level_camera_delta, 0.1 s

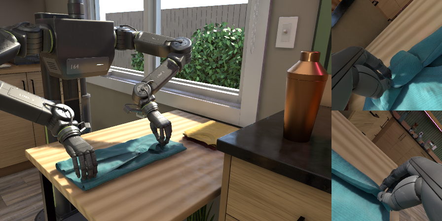R -207 390 665, 24 94 -24, 65 -34 -68, 0, tips 14 36 103, 18 49 106, 3 47 105, -11 42 103, -23 44 92. L -13 384 879, 10 99 -10, -69 14 71, 0, tips 10 -43 100, 18 -49 106, 1 -48 105, -11 -41 103, -24 -42 91. Base. Camera 421, 1 28 96, 100 -2 0

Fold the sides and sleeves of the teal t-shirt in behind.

R499501500502500503500t500509496i500492497m500498498r500502500l500502501 L499504502501500501500t506481488i499520491m502509495r500498500l500498501 B500500500
